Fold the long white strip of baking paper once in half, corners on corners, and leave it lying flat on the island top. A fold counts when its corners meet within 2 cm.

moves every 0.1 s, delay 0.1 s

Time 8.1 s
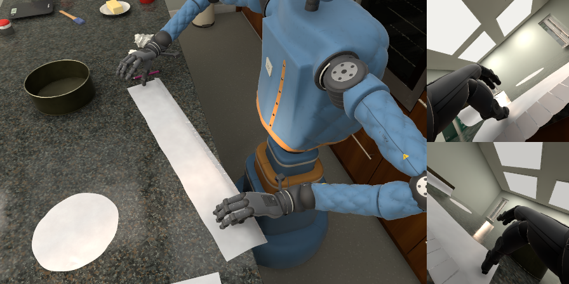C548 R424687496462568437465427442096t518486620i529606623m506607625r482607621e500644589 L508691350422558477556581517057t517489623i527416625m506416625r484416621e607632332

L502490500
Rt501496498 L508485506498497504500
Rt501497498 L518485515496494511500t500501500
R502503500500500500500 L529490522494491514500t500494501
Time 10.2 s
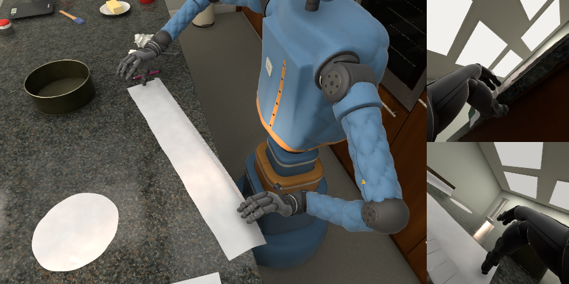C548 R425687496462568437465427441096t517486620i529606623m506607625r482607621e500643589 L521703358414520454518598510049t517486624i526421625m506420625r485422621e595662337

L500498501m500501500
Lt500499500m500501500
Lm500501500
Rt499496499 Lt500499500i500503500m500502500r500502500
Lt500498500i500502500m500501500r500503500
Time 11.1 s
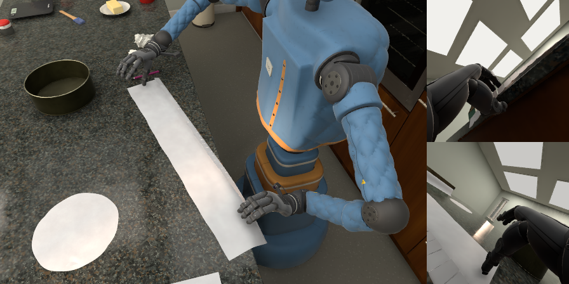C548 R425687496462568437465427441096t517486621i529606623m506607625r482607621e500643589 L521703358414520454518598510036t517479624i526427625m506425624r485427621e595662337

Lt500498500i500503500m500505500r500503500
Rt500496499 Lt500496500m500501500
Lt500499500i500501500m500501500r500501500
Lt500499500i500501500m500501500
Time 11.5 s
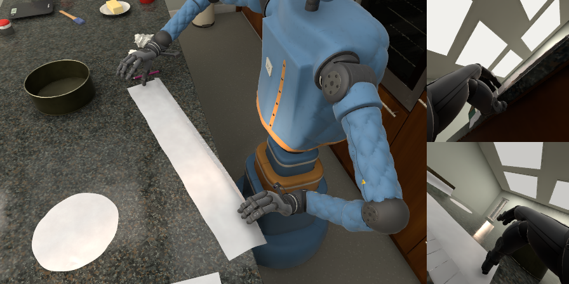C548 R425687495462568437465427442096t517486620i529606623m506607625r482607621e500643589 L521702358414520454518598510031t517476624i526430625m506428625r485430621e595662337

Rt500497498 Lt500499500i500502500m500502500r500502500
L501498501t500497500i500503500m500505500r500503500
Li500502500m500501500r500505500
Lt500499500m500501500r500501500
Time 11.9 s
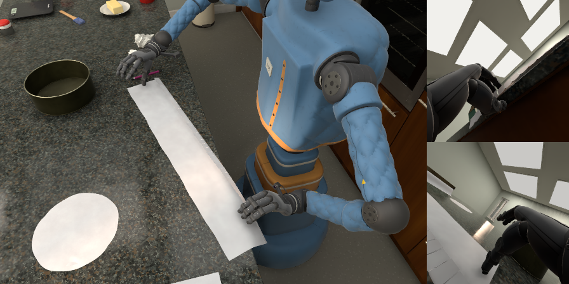C548 R425687495462568437465427441096t517486620i529606623m506607625r482607621e500643589 L521702358414521454518598510027t517475624i525432625m506431625r486432621e595662337

L501497500t500496500i500505500m500505500r500505500
Lt500496500r500505500
L501497501t500495500i500505500m500506500
L501497501t500495500i499505500m500505500r500505500
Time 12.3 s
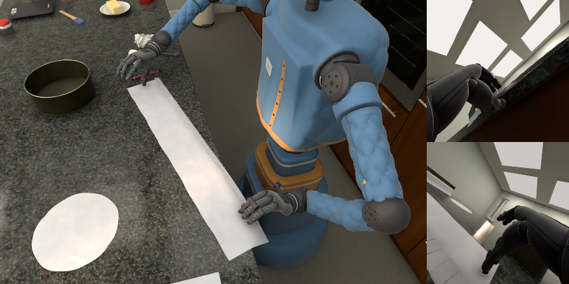C548 R425687495462568437465427441096t517487620i529606623m506607625r482607621e500643589 L521702358414521454518598510020t517471624i525435625m506434625r486436621e595662336

L501497500t500495500i500505500m500505500r500505500
Rt499496499 L500497500t500495500i499506500m500505500r500505500
Lt500495500i499506500m500506500r500505500
L501498500t500495500i499506500m500506500r500505500
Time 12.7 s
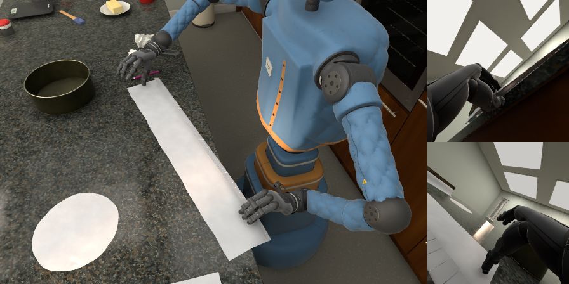C548 R425687495462568437465427442096t517487620i529606623m506607625r482607621e500643589 L521701358414521454518598510009t517466624i525441625m506440625r486442621e596661336

Lt500495500i499506500m500506500r500505500
Lt500495500i499506500m500506500r500505500
Lt500494500i499507499m500506500r500505500
L500499501t500493499m500506499r500505500
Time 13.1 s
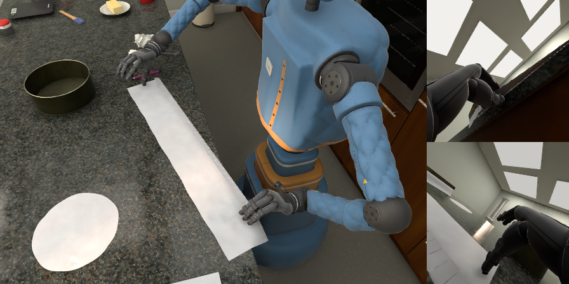C548 R425687496462568437465427441096t517486621i529606623m506607625r482607621e500643589 L521701358414520454518598510000t517461624i524446626m506447625r487448621e596661336

Lt500494499m500502499
Lt501491497i499508497m500503498
Lt501488495i499511496m500504497
Lt501486495i499512496m500505497
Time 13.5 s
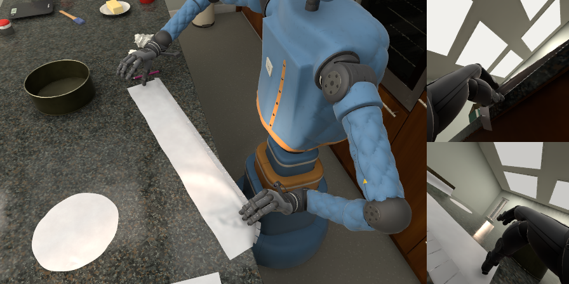C548 R425687496462568437465427441096t517486621i529606623m506607625r482607621e500643589 L521700358414520454518598510000t517460625i524446626m506449626r487453621e596661336

hold
Rt500497498 Lm500505498
hold
hold
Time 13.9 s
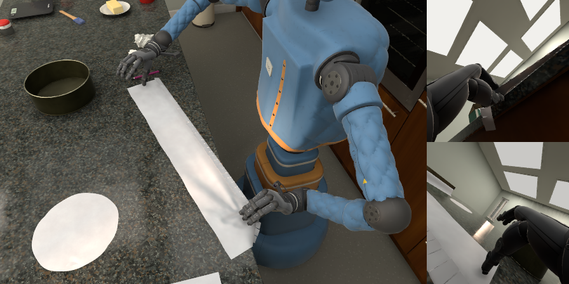C548 R425687496462568437465427441096t517486620i529606623m506607625r482607621e500643589 L521701358414520454518598510000t517459624i524448625m506449625r487453621e596661336

hold
hold
L501499500
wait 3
R501503500 L499491501497500498500
R502504499500499500500 L496482502493500496500
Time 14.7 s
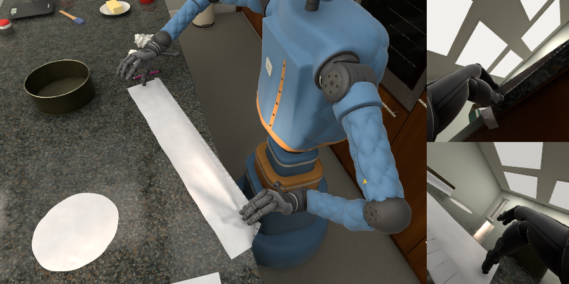C548 R425687496462568437465427442096t517487620i529606623m506607625r482607621e500643589 L521701358414520454518598510000t517459624i524448625m506450625r487453621e596661336

R502504497 L492475502490500494500
R502504496499499500500 L488470501487501493500
R503504495499498500500 L485471501485502491500t502489496i499507497m500504498
R504504494499498500500 L483472500485502491500t502491497
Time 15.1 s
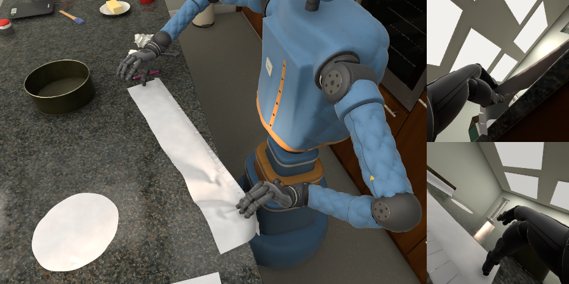C548 R425687495463568437466427441096t515485619i529606623m506607625r482607621e500643588 L518691359416521451526596496000t515460624i524449625m506449625r487453621e597653334

R504504493498498500500t503499500 L482475500485503490500i500505498m500503498
R504504492498498500500t504499501 L481476500484503490500i500505498
R504504492498498500500t505499501 L481478500484503491500t503488497i500505498m500504498
R505505493498498500500t506499501 L482481500484502491500t503487496i500506498
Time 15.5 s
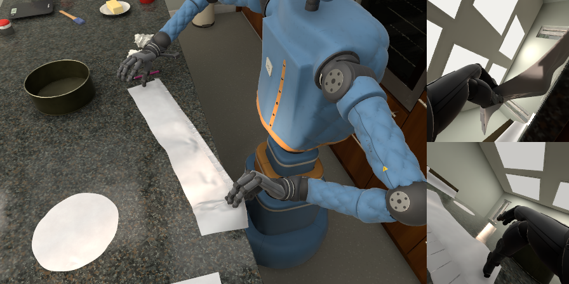C548 R426687492465568436468427440096t514483618i529606623m506607625r482607621e498643587 L509680359417522449540588473000t515461624i524451624m506449625r487453621e600642331

R505505493497498500500 L483483501484502492500t503486496
R505505492497498500500 L484483502484503493500t503485495i499507497
R505506491498498500500t506500500 L484483503483503493500
R505506491498498501500 L485484503483502493500
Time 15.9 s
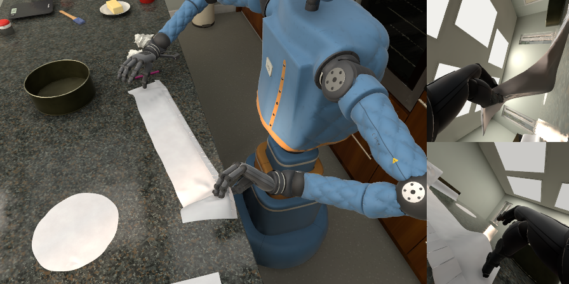C548 R427687490467567434470426440096t515483619i529606623m506607625r482607621e497643586 L501673359418519446548573451000t515460624i524451625m506449625r487453621e601635331

R504505491497497500500t506499500 L485485503483502493500t503487496i499507497
R504505491497497500500 L485486504483503493500t503488497
R505505491497498500500 L486488505483503493500t503492497i500505498m500504498
R506505491497498500500t503499500 L486490505483502493500t503491497i500506498
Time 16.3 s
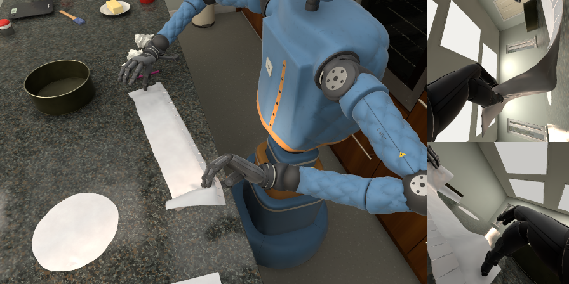C548 R428687486469566432473425439096t518484619i529606623m506607625r482607621e495643584 L494667360418513445553552433000t515460624i524450625m506449625r487453621e602632331

R505505491497498500500 L487493506483502493500
R505505492498498501500t502499500 L488495507483503494500t502492498i500505498
R505505492498497501500 L489497508483503494500t503491497
R505505491498497500500t501499500 L490499508483502493500t503489497i500506498
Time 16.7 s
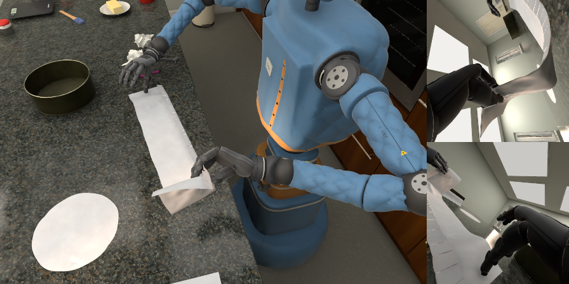C548 R429687484471565430475424440096t519484619i529606623m506607625r482607621e494644583 L489664362417508445555530422000t515460624i524450625m506449625r487453621e601632331

R505505490497497500500 L490501510483502493500t503490497i500505498
R505505489497497500500 L490500513483502493500t502492498
R505505489497497500500t501498500 L490500514483502493500
R506505489498497501500 L490500515483502493500t503489497
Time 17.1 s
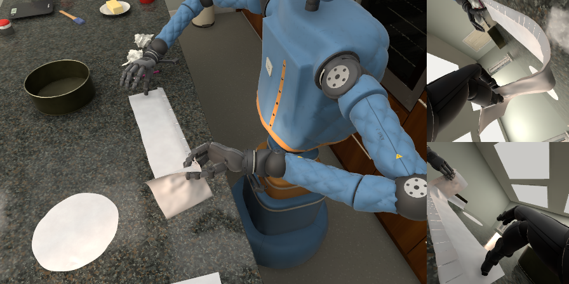C548 R430687480474564428479423440096t518484619i529606623m506607625r482607621e493644580 L483664367416501447553500416000t515461624i524451624m506449625r487453621e597636330

R506505490498497501500t501499500 L490501517483502493500i500505498m500504498
R505506490497497500500e494504490 L490501519482502493500t503487496
R504506491e495505491 L490501520482502493500t503486496i500506498m500505498e473511500
R504506493497498500500 L491501521483502493500t503485496
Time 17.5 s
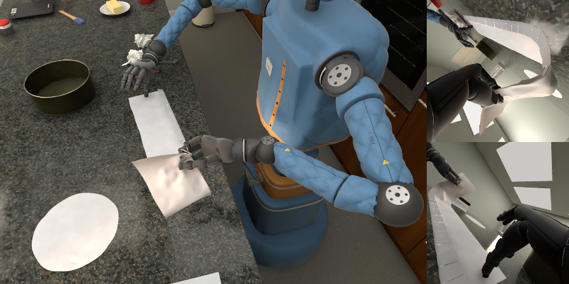C548 R432686476477563426482423439096t516483618i529606623m506607625r482607621e491644578 L479664375414496449550473418000t514461624i524452624m506449625r487453621e589642330

L492501523484503492500t503487496
R503506497t503500501 L492503526484503490500t503488496i500506498
L490505531485503489500t503487496
R503506497t504500501 L490509536486503489500t504486495i499507497
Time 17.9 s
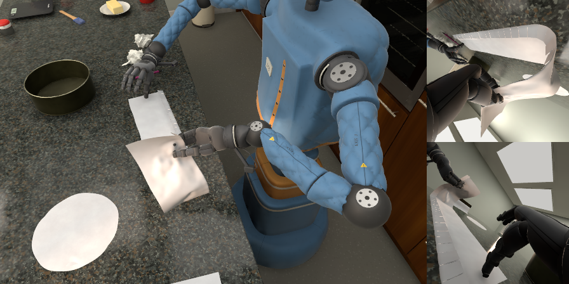C548 R432686475478563425483422440096t516483618i529606623m506607625r482607621e490643577 L474665385411495454542448426000t514460624i524451624m506449626r487453621e575646332

L490513539486503489500t504485495m500506497
L489514541486503488500
L488514542487503488500t503489497i499506498m500505498
L488514543488503489500t503488496i499507497
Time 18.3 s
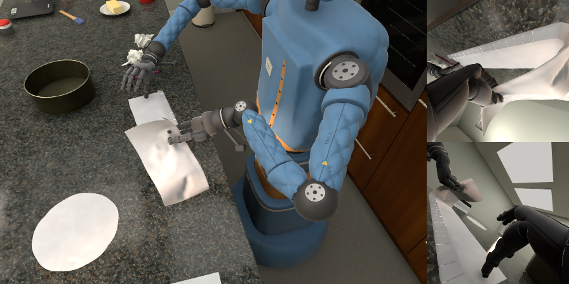C548 R432686475478563425483422440096t516483619i529606623m506607625r482607621e490643577 L469671402409501459527427438000t515460624i524450625m506449626r487453621e551652341

L488513543491503491500t503487496i499508497e452504538
Rt504500500 L488513544495502492500t503485495m500506497
L488513544497502492500t503487496m500505497
L488512544497502492500t503490497i500505498m500504498
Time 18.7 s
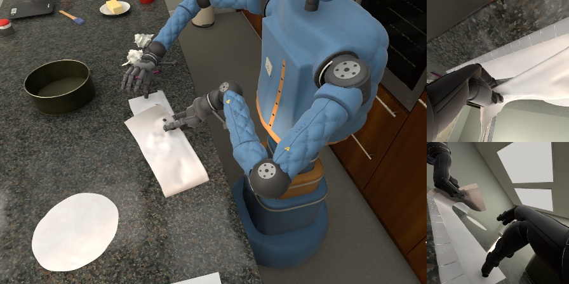C548 R432686475478563425483422440096t516483619i529606623m506607625r482607621e490643577 L464678421408508462514415448000t515460624i524451625m506449626r487453621e530655357

L488511544496502492500t503492498
L488511543496503492500
L487508540498503493500t503491497
L487506537499502494500t503489497
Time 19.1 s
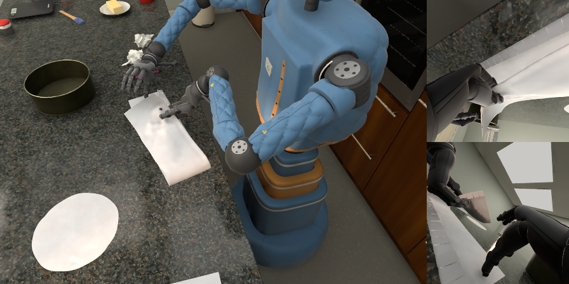C548 R432686475478562425484422440096t516484618i529606623m506607625r482607621e490644577 L459683439408516464503412453000t515460624i524450625m506449626r487453621e518657377

L486505535499502494500i499507498m500505498
L486504535499502494500t503487496
Rt504499500 L488503531499502494500t503486496i499508497m500506497
L492504526499502494500t503485495e492490528
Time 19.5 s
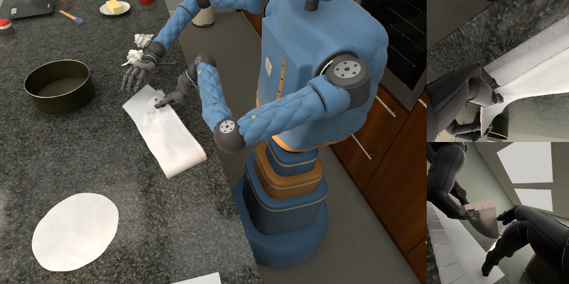C548 R432686475478562425484422440096t516484619i529606623m506607625r482607621e490644577 L453687455409524466493411456000t515460624i524451625m506449626r487453621e511656394

L495503519500502496500e493487520
L497501513500501497500e495489513
L499501506t503487496e498495507
Lt503490497i500505498m500504498
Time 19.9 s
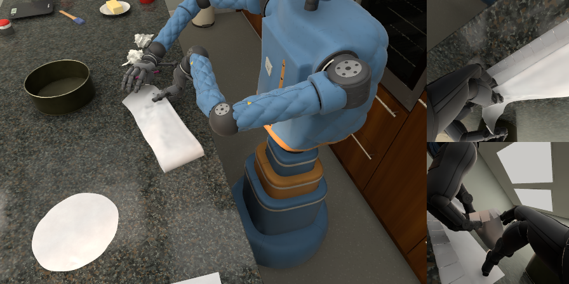C548 R432686475478562425484422440096t517484619i529606623m506607625r482607621e490644577 L449689467411531467485411457000t515460624i524451625m506449626r487453621e509651403

Lt503491497
hold
hold
hold
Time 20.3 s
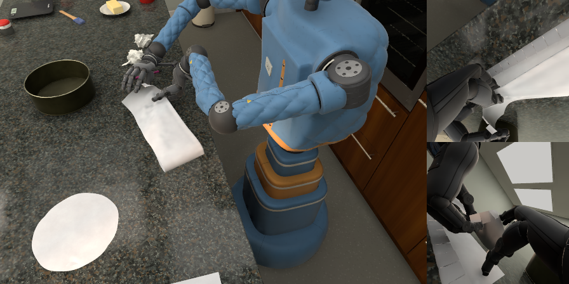C548 R432687475478562425484422440096t517484619i529606623m506607625r482607621e490644577 L449689467411531467484411457000t515461624i524451624m506449626r487453621e508651404

Lt503490498
L501499498
hold
hold
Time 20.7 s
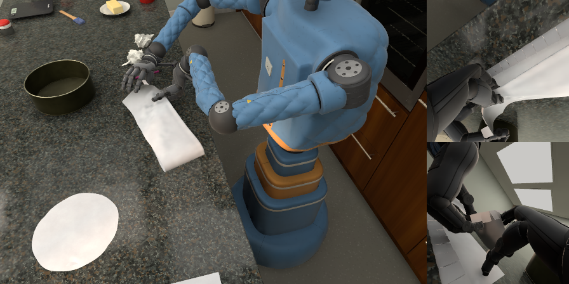C548 R432687475478562425484422440096t517484619i529606623m506607625r482607621e490644577 L449689467411531467484411457000t515461625i524452624m506450626r487453621e508651404

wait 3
L503500504500501500500
L505501508500502500500
L506501509500502500500
L505500508500502500500
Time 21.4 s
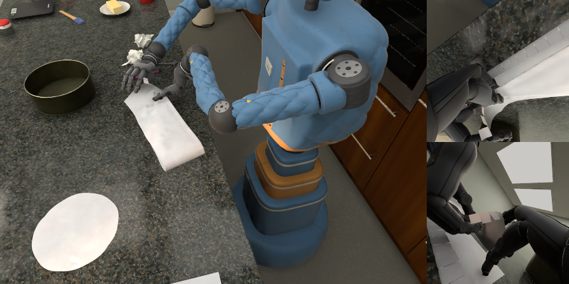C548 R432687475478562425484422440096t517485619i529606623m506607625r482607621e490644577 L449690469410531469484411458000t515461625i524451624m506449626r487453621e508651405

Rt504498500 L503499506500502498500t502493498i500501500m500501499r500497500
L502499502498503496500t502495498i500499500
L501500499496504493500t502502499i501490502m500494499r499490501
L501501498495505490500t502497499i500497500m500500499r500497500
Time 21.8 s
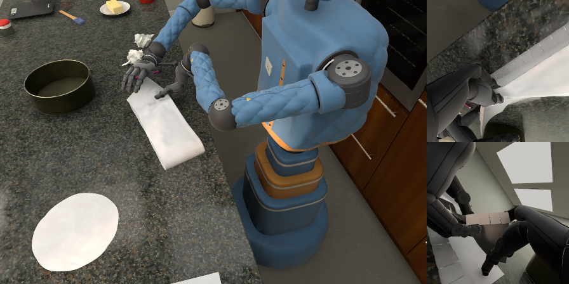C548 R432686475478562425484422440096t517484619i529606623m506607625r482607621e490644577 L451690472410533471481411458000t515461625i524451625m506449626r487452621e508651407

L500501499495506489500t503502499i501491499m500494499r499494500
L500502499494506489500t502499499i501494499m500499500r500499499
L500502499494506488500t502506499i501488497m500493500r499494500
Rt503499500 L500502499494505489500t500502500i500496500m500498500r500498500
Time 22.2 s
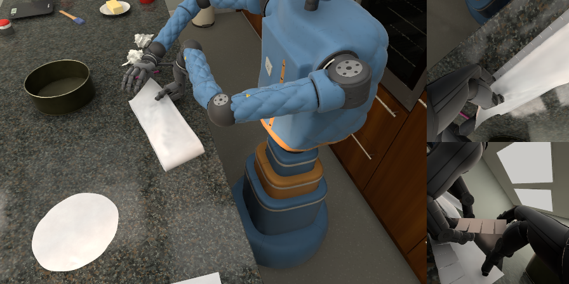C548 R432686475478562425484422440096t517484619i529606623m506607625r482607621e490644577 L450692472414545475462412469001t517462624i524445624m506444625r487445621e508649409

L499502500495505490500t499507501i500495501m500493500r499493500e498489512
L500502500496504491500t499510500i501493501m500490500r499491500e497486511
L500501499498502495500r499491500
L501502499
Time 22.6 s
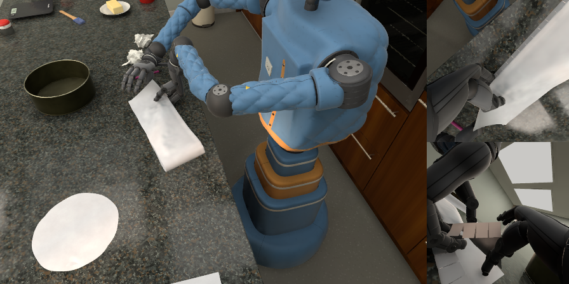C548 R432686475478562425484422440096t517484619i529606623m506607625r482607621e490644577 L450693472421556477447418480015t517468624i525437625m506438625r486438621e507644414

L502502499500500500500m500494501
Lm500492501r500499500
L502501499m500491502
Lm500490502
Lm500488503
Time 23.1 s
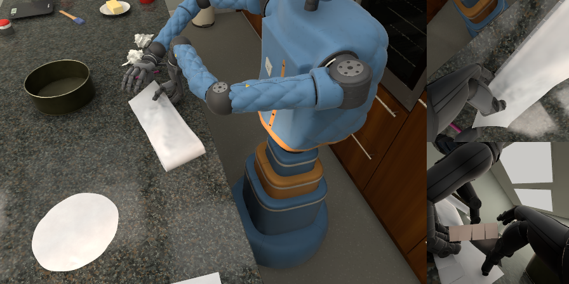C548 R432686475478562425484422440096t517484619i529606623m506607625r482607621e490644577 L450694472421557477446418480023t517474623i525432624m506438622r486432621e507644414

Lm500488503
Lm500487503
Lm500486503
Lm500485504
Lm500485504
Lm500485504
R503504497t502498500 Lm500485503
R503498498 Lm500484503
R501490499
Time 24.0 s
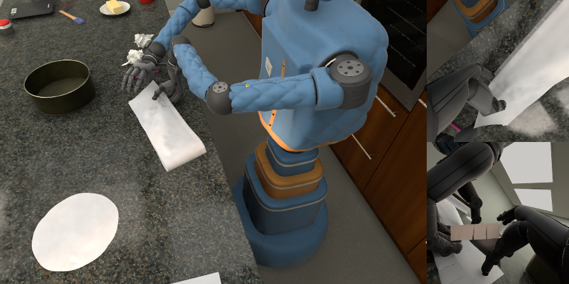C548 R432686475478562425484422440096t517484619i529606623m506607625r482607621e490644577 L450693472421557477446418480025t517474623i525432624m506435624r486432621e506644414

R492478505 Lm500483503
R483471510t499502502
R486477496t498504503
R494488476 Lm500483502
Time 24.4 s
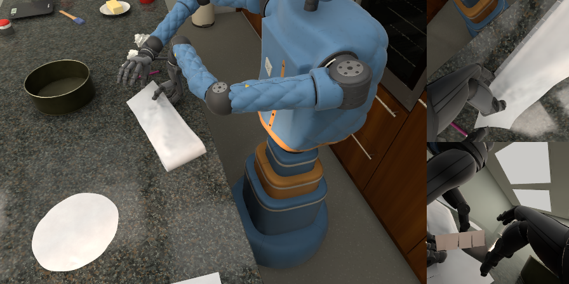C548 R428679477478561424483421441096t519483620i529606623m506607625r482607621e490640578 L450693472421557478446418480025t517474623i525432624m506434625r486432621e506644414

R502502474
R506514483 Lm500483502
R506519492
R503517497 Lm500482503
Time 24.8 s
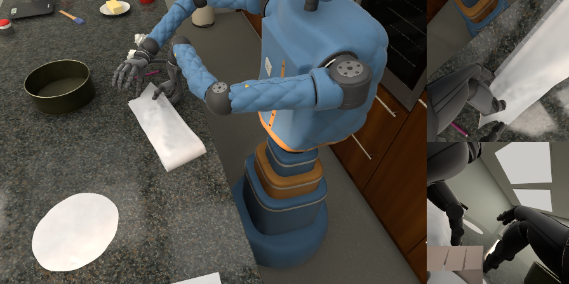C548 R428680468479561424483421441096t517487622i529606623m506607625r482607621e487642572 L450693472421557478446418480025t517474623i525432624m506433624r486432621e506643414

R501514499
R501510500
Lm500482503
R501501501
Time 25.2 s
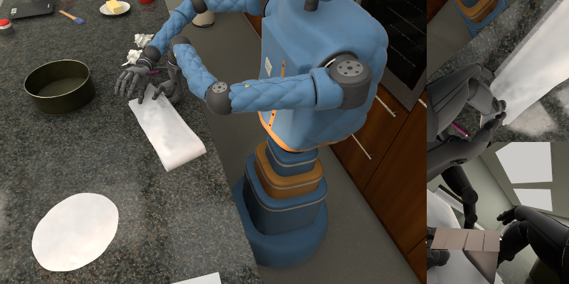C548 R428686468479561424483421441096t517488622i529606623m506607625r482607621e487646571 L450693472421557478446418480026t517474623i525432624m506433625r486432621e506643414

R500501503
R499501505t500498499 Lm500482502
R498501505t499497499
R499500505t499495498
